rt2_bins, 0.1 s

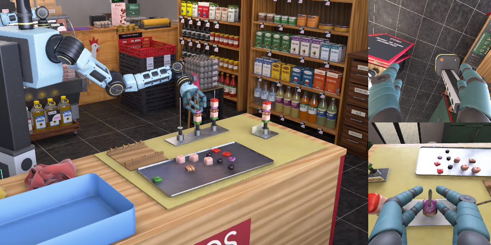R 461 -614 147, -27 -72 -64, -94 34 0, 24, tips 19 -20 131, 19 20 131, -19 20 131, -19 -20 131. L 418 343 302, 0 0 -100, 0 -100 0, 112, tips 19 66 131, 19 -66 131, -19 -66 131, -19 66 131. Base. Camera -1122 -1576 751, 79 52 -34, 55 -84 0

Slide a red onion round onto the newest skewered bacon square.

0 128 128 128 128 128 128 193 128 126 128 128 130 128 128 131 128 128 126 128 128 128 128 128 128 128 0 128 128 128 128 128 128 128 128 128 128 128 128 128 128 128
